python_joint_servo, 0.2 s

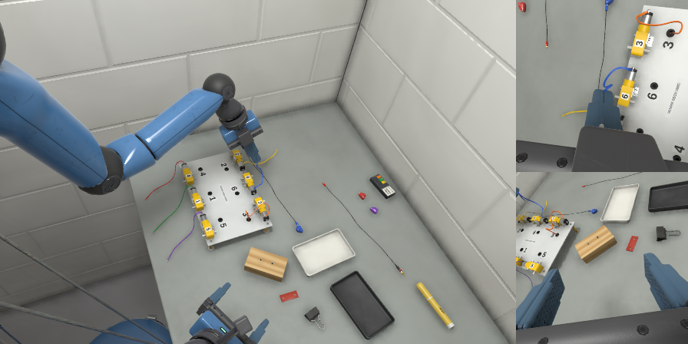R joints -21 -32 117 25 -32 164, 375 -49 163, 67 50 -55, 47 -86 -20, 94. L joints 23 11 90 23 -88 -112, 552 321 154, 36 -27 -89, -93 -4 -36, 0. Torso joints 830. Base. Camera 238 -298 983, 29 54 -79, 92 -38 8
right.servo_j([-0.366, -0.553, 2.050, 0.430, -0.565, 2.865])
right.gripper.move(0.094)
left.servo_j([0.401, 0.195, 1.579, 0.403, -1.531, -1.949])
left.gripper.move(0.000)
torso.move(0.830)
base.move(0.000, 0.000, 0.000)

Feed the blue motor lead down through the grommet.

right.servo_j([-0.366, -0.553, 2.050, 0.430, -0.564, 2.866])
left.servo_j([0.437, 0.157, 1.603, 0.478, -1.525, -1.838])
